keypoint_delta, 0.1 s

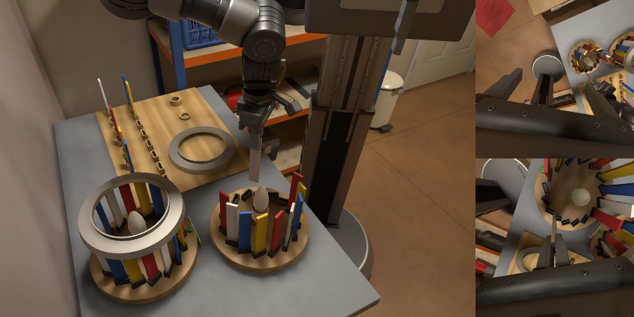R 45 529 623, -1 100 0, -38 0 -93, 5. L 288 214 460, 0 100 0, -99 0 14, 110. Base. Camera 759, 0 68 73, 100 0 0

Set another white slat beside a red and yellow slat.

R558512483497500495503500504 L500500500 B500500500
